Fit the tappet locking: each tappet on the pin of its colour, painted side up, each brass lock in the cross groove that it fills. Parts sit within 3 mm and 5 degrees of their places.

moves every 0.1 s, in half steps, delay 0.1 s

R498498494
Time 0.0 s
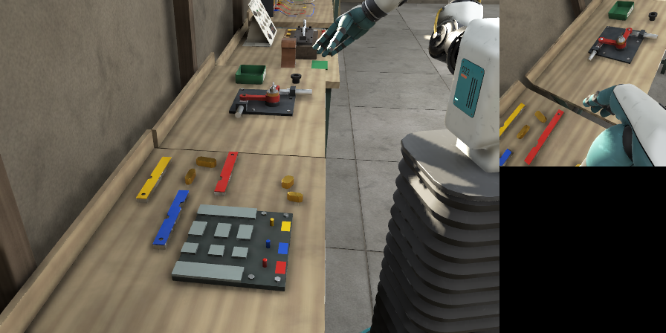C529 R547579549433568472487525596096t515488623i521606624m504606625r487607622l472604602e637508582

B499498504
B498492514
B496485528
B494478542
B492471553
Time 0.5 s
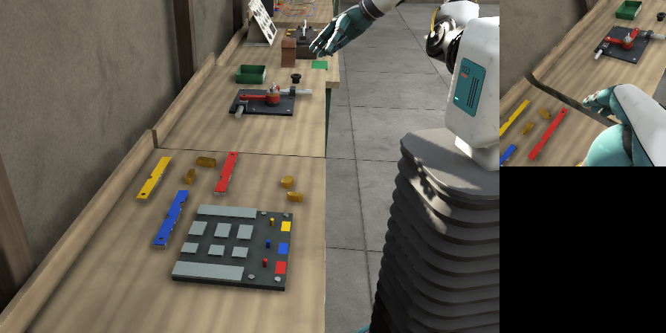C529 R544579548434569469481525595096t515488623i521606624m504606625r487607622l472604602e633509587

R499498503 B491466562
B491463568
B491462570
B491462570
B491464567
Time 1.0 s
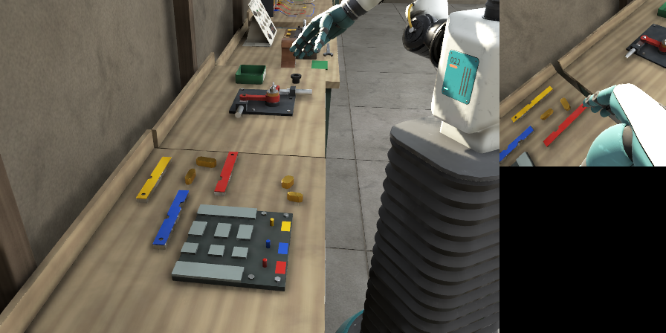C529 R533579545444568453458526587096t515488623i521606624m504606625r487607622l472604602e611509603

B492468560
B493472551
B494478540
B496486527
B498493513
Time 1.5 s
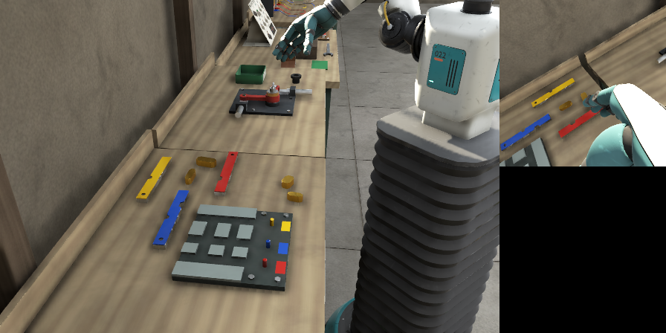C529 R524579540454568443442526577096t515488623i521606624m504606625r487607622l472604602e590507611

hold
hold
hold
hold
hold
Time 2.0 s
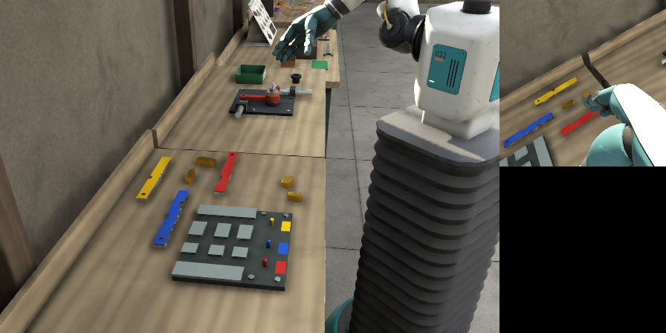C529 R525578539455568443441525577096t515488623i521606624m504606625r487607622l472604602e587508613

hold
R502498493499500498500
R505500485496500495500
R507504478490500491500
R506508470484500487500
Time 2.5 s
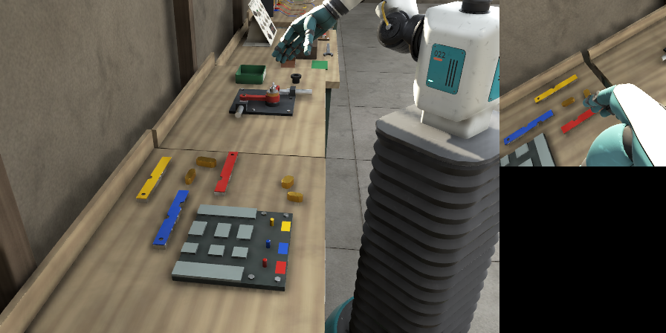C529 R525579538457568441442529576096t515488623i521606624m504606625r487607622l472604602e586508613

R506508464480500482500
R507508457476500477500
R511508449470500473500
R511504444465502469500
R509500439461504464500
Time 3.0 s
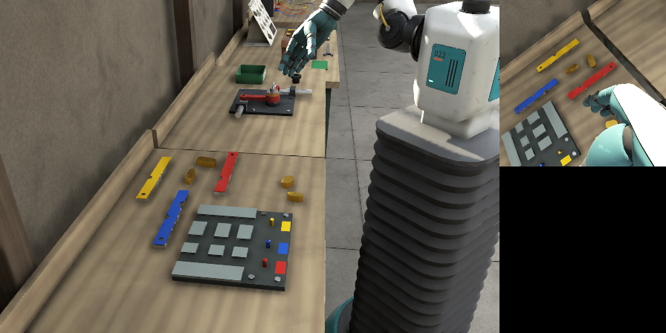C529 R528581528470561427450555567096t515488623i521606624m504606625r487607622l472604602e579512614

R507492433455506459500
R502484433451508456500
R496476433446510454500
R485468437443514451500
R471460440439518446500
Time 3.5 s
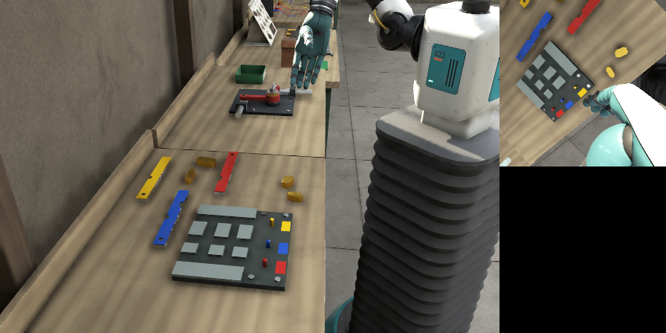C529 R528577511482533407484592536096t515488623i521606624m504606625r487607622l472604602e564523618

R453456449438524444500
R432456462438530442500
R412460476436534439500
R390472497437540436500
R370490517438546433500
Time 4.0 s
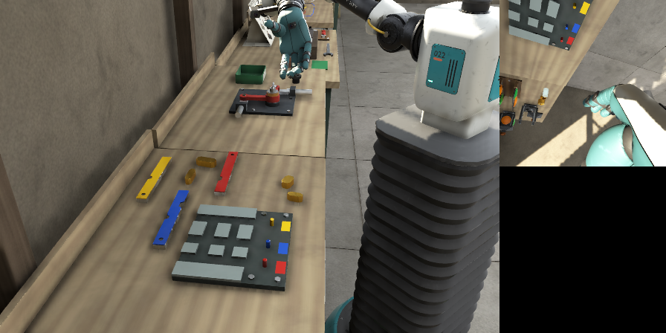C529 R507565501458490410543585471096t515488623i521606624m504606625r487607622l472604602e548549622

R355514540440552431500
R345544561444556431500
R353562575451554437500
R365556585456554446500
R373534595454556447500
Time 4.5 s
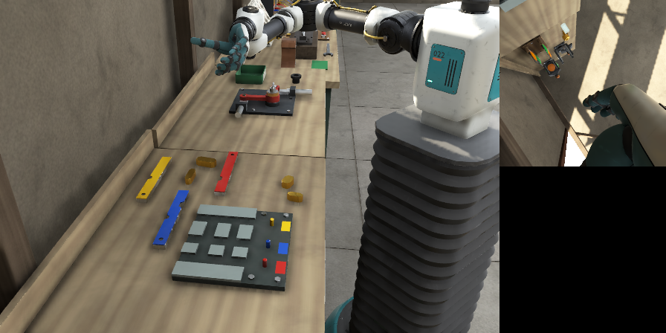C529 R470574517419490443552532421096t515488623i521606624m504606625r487607622l472604602e546572624

R375518609447558439500
R380522618440558431500
R389536625434558429500
R409552620433554429500
R427564611433550429500
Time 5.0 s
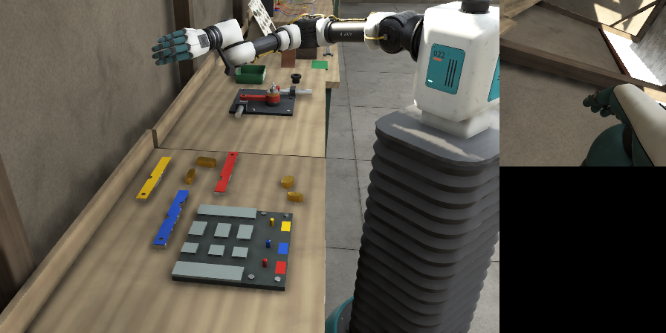C529 R437586550406530486503465406096t515488623i521606624m504606625r487607622l472604602e547586624

R445574598433546431500
R464582584435542435500
R476588571435540437500
R486586554436536439500
R497584537439532442500
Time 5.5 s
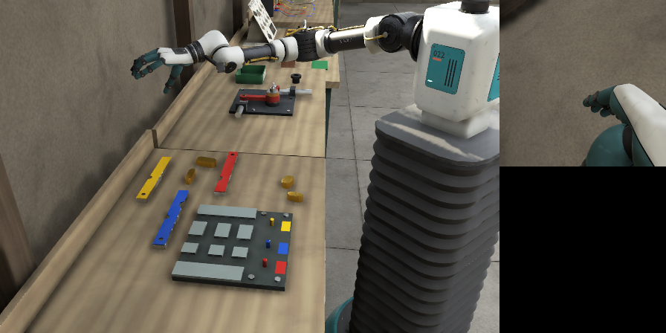C529 R426611573436575485439438450096t515488623i521606624m504606625r487607622l472604602e547597621

R505580526443528445500
R511576513447526450500
R516568503450522453500
R519562495454518458500
R520550490458516462500
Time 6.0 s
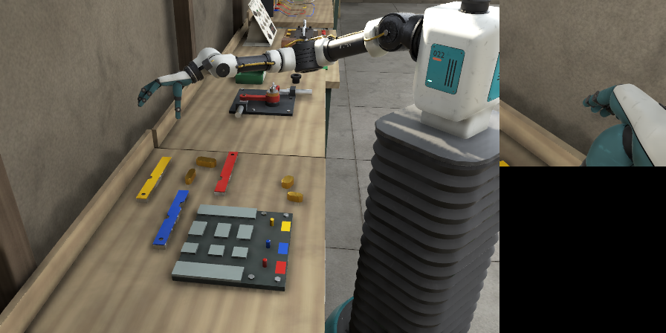C529 R429633577469583454407463495096t515488623i521606624m504606625r487607622l472604602e546604616

R519542488463514465500
R518536487469512469500
R517528483473508474500
R514520486478506481500
R513512489484504485500
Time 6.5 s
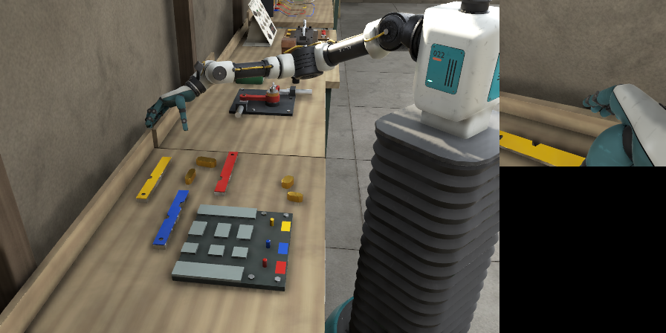C529 R433644573486572432401492513096t515488623i521606624m504606625r487607622l472604602e546608613

R510508492489504489500
R506502493493502494500
hold
hold
hold
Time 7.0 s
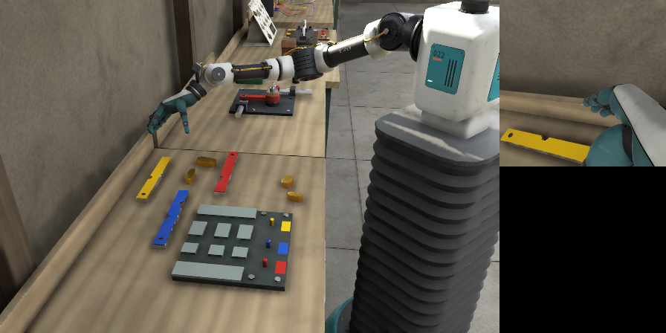C529 R435646571489568427401500515096t515488623i521606624m504606625r487607622l472604602e545609612

hold
R504494499
R506492498
R506492498
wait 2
R503496497502500499500t500501500i500499500m500499500r500499500l500499500
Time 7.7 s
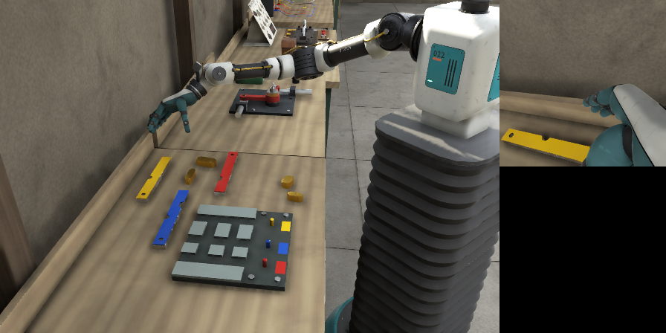C529 R435645571489568427401500515096t515488623i521606624m504606625r487607622l472604602e546609612

R500496489508500499500t500512501i500488501m500488500r500488500l500491505
R497494480515500499500t500512501i500486501l500492504
R495494476518500497500t500514501i500487500m500488500r500489500
R495496474520500497500t500513500i500488500m500488500r500488500l501489503
R495496474520500497500t500513500i500488500m500488500r500488500l500487502
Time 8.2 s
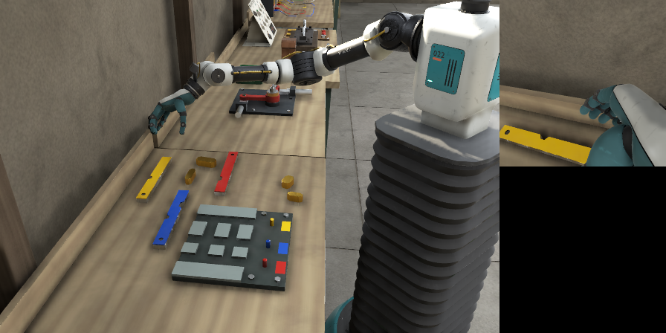C529 R434645568490576435401500515073t515503625i521589625m504592625r488593622l473593608e544612609

R495498474520500497500t500512500i500489500m500488500r500488500l500488501
R493498475520500497500t500504500i500495500m500495500r500495500
R493500475520500497500t500503500i500497500m500495500r500495500l500499499
R493500475521500499500t500498500i500499500m500499500r500496500l500500499
R495502474521500499500t500508499i500495499m500497499r500497500
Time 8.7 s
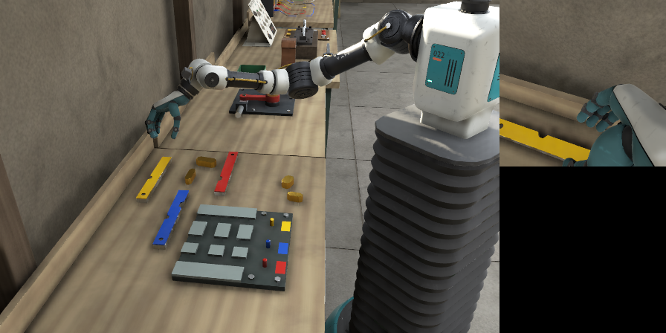C529 R431646562493586450401500515048t515515625i521577625m504579625r488579622l473579609e540617596

R495504476520500497500t500502500i500499500m500498500
R493506477520500497500t500510499i500495500m500496500
R493506475520500497500t500498500i500502500m500499500
R493508475521500499500i500502500
R495512476521500499500m500501500
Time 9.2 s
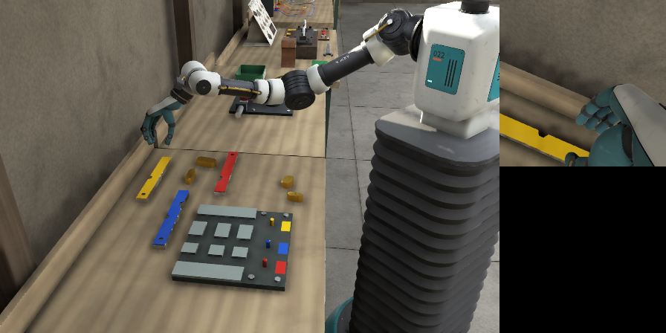C529 R429649557495594467401501515040t515520624i521574625m504576625r488577622l473579609e535620581

R495516476520502497500
R495520476520502497500
R495526474518500497500
R493536477518500497500
R494544479518500497500
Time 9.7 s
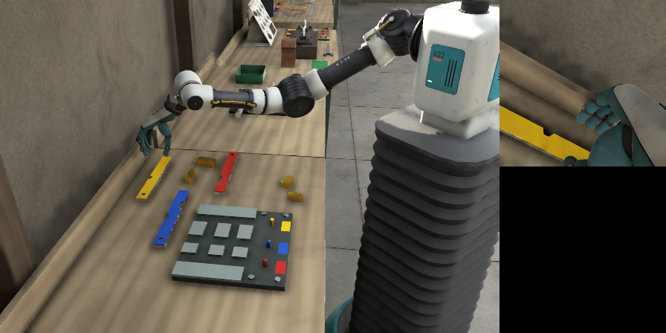C529 R426656551498599484401501516044t515517624i521576625m504576625r488577622l473579609e532619566

R498548484515500499500
R500546489509500501500
R502538495504500500500
R503528497503500501500
R504514500
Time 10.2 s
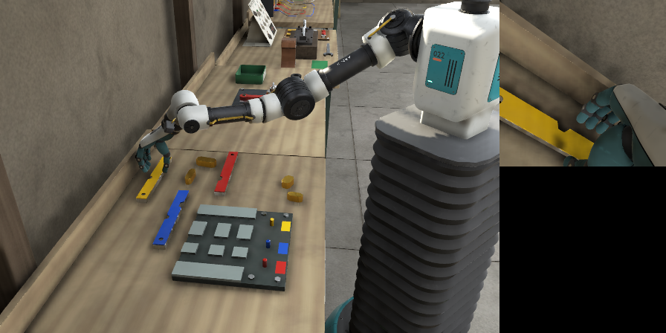C529 R425668548499600493401501516044t515517624i521576625m504576625r488577622l473579609e530616556

R504502500
hold
hold
R504496499
R504500500
R504504500
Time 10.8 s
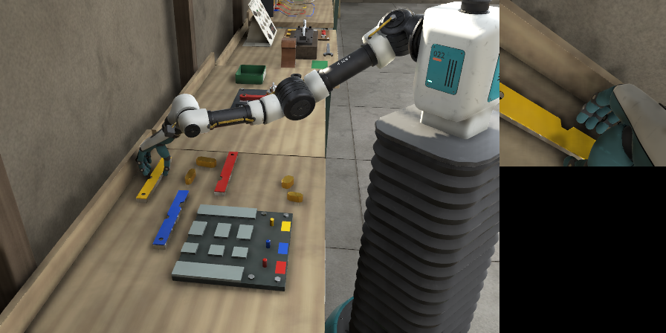C529 R425670548499600493401500516044t515517624i521576625m504576625r488577622l473579609e530616555

R504504500
R504504499
R504504499
R506504498
R506504500
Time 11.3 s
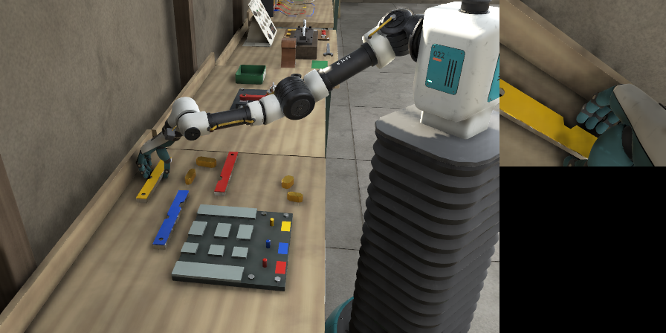C529 R425673548499600493401500516044t515517624i521576625m504576625r488577622l473579609e530615554

R506506500
R506494500
R506494500
hold
hold
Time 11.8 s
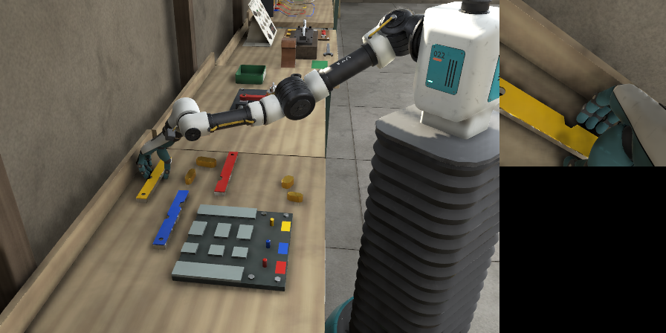C529 R425673548499600493401500516044t515517624i521576625m504576625r488577622l473579609e530616554

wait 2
R507494502t500505500i500495500m500496500r500495500l500494500
R510494503
R509494501m500495500r500495500l500494500
Rt500504500i500496500m500496500r500495500l500494500
Ri500496500m500496500r500495500
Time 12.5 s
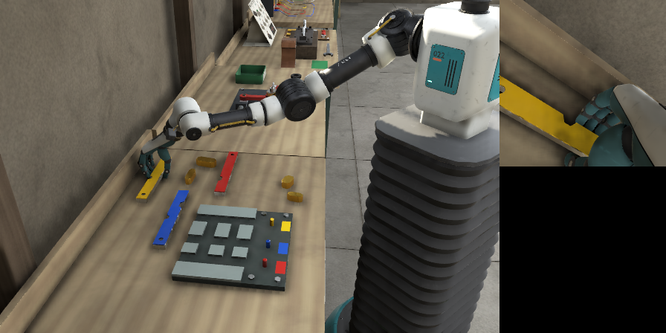C529 R426673549499600493401500516035t515522624i521571625m504571625r488572622l473572609e531617555

Rt500503500i500496500m500496500r500495500l500495500
Rt500504500i500501500m500501500r500499500l500495500
Rt500504500i500501500m500501500
Rt500499500i500499500m500499500r500499499
Rt501512497i500492498m500495499r500497499l500500501
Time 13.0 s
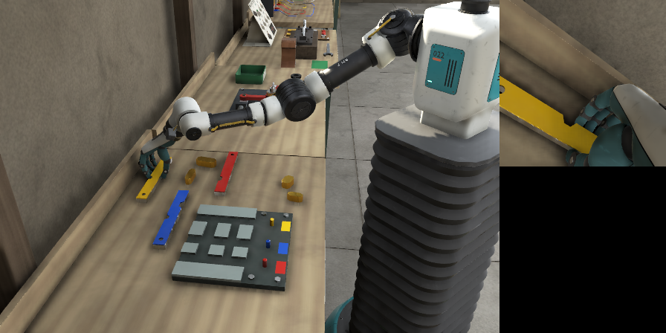C529 R426673549499600493401500516029t515526624i521570625m504570625r487569622l473565609e531617555

Rt502525491i500485496m500492497r500496499
Rt503534486i499481494m500490496r500495499
hold
Rm500490497r501495499
R503492501i500481494
R503492503m501490497r501494498
Rt503533486
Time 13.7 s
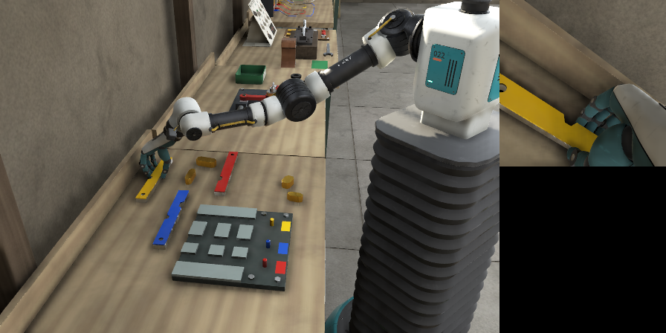C529 R426673548499600493401500515024t515528624i521567625m503567625r488567622l472565610e531617555

hold
hold
Rr500495499l500501499
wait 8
R504486499
R506478498500498500500
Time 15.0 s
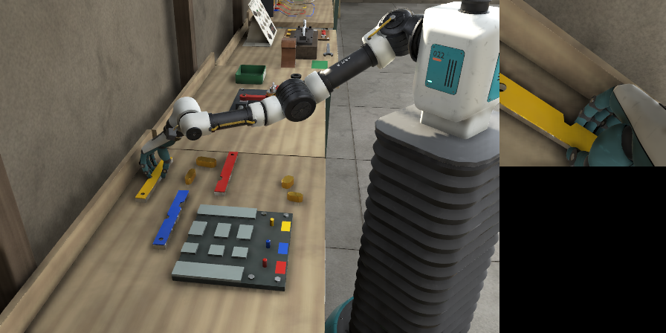C529 R426673549499600493401500516024t516528624i522567625m504567625r487567622l472566609e531617555

R509466495500496500500
R512454491501494502500
R517444487501490502500
R519432482498486501500
R523436476498482501500
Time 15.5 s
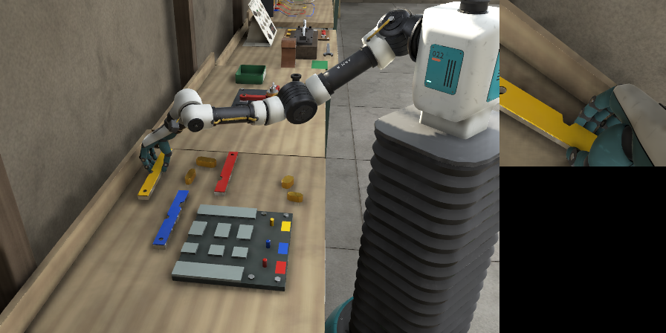C529 R428665547499600494400500510024t516528624i522567625m504567625r487567622l472566609e533620558

R527448470498478501500
R534468466497474499500
R537480462496470501500
R542490458496468501500
R545490455497464499500
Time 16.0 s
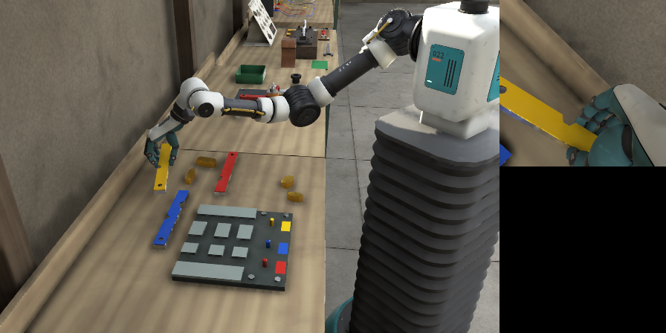C529 R436657538500600492401499487024t516528624i522567625m504567625r487567622l472566609e536625563

R547488450497462499500
R549490447496462500500
R549492447496460500500
R549490449496460500500
R549490449496460500500
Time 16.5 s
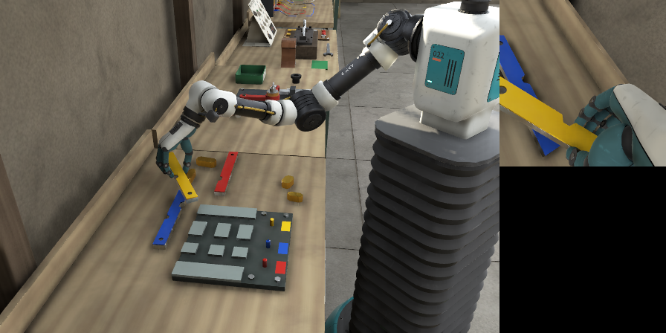C529 R447657525504600491411499454024t516528624i522567625m504567625r487566622l472566609e541630565

R550492447497460499500
R549490447497460499500
R549490447497460499500
R549490447497460499500
R549490447497460497500
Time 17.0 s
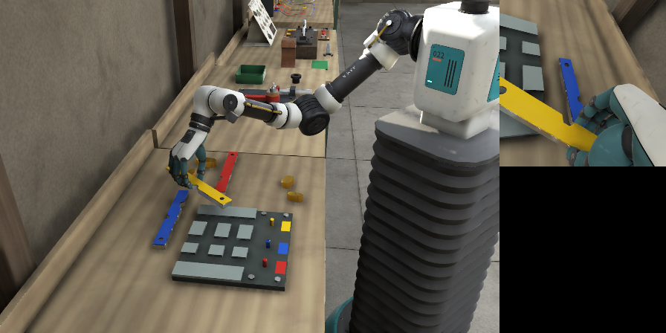C529 R460657511507599492434499425024t516528624i522567625m504567625r487566622l472566609e543632562

R549490449497460497500
R547490450497462497500
R545490451497464497500
R542490454497466499500
R539490457497468499500
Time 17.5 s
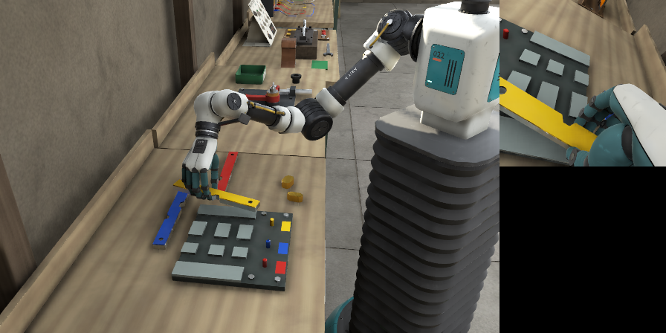C529 R472657498512599493464498407024t516528624i522567625m504567625r487566622l472566609e544632555

R535492463499472498500
R531494469499476498500
R528498472499478498500
R522500479499484498500
R517498483499488498500
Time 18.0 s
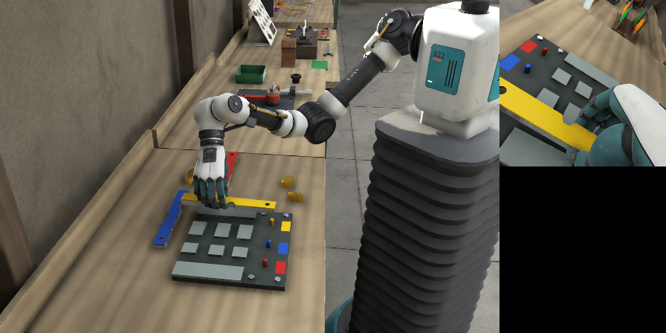C529 R480658490514599496486498401024t516528624i522567625m504567625r487566622l472566609e544631547

R513494489499490498500
R512492491
R509492495500496500500
hold
R502490499
